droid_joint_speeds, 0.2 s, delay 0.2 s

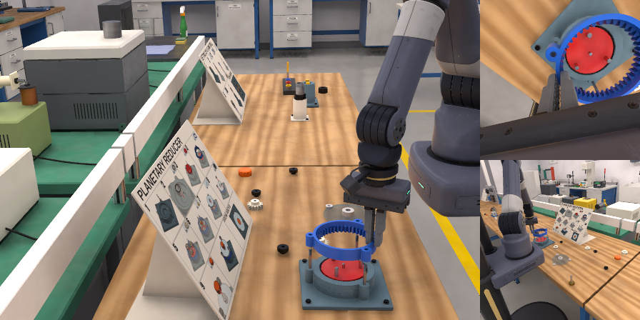R joints -49 42 103 0 35 -13, 318 296 123, 0 0 -100, 88 -47 0, 5. Torso joints 595. Base. Camera 526 1256 655, 4 -93 -36, -100 -3 -3

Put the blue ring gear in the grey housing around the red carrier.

[0.01, 0.01, 0.00, 0.00, 0.00, -0.01, 1.00, 0.000, 0.000, 0.000, 0.00]
